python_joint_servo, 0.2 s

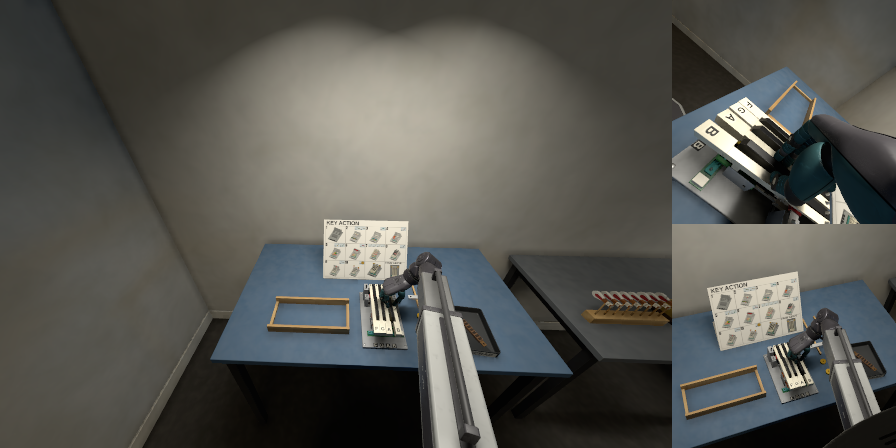R joints 14 84 132 36 -95 -106, 618 -29 107, -2 2 -100, -3 100 2, 13, tips 15 32 122, 23 59 122, 6 61 122, -8 29 72, -17 29 62. Torso joints 693. Base. Camera 42 173 872, 83 2 -56, 3 -100 0
arm.servo_j([0.238, 1.460, 0.132, 0.633, -1.661, -1.844])
arm.gripper.move(0.013)
arm.move_thumb(0.015, 0.032, 0.122)
arm.move_index(0.023, 0.059, 0.122)
arm.move_middle(0.006, 0.061, 0.122)
arm.move_ring(-0.008, 0.029, 0.072)
arm.move_little(-0.017, 0.029, 0.062)
torso.move(0.693)
base.move(0.000, 0.000, 0.000)

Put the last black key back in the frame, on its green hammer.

arm.servo_j([0.239, 1.472, 0.132, 0.633, -1.671, -1.837])
arm.gripper.move(0.019)
arm.move_thumb(0.015, 0.028, 0.122)
arm.move_index(0.023, 0.062, 0.122)
arm.move_middle(0.006, 0.067, 0.123)
arm.move_ring(-0.008, 0.029, 0.073)
arm.move_little(-0.016, 0.029, 0.062)
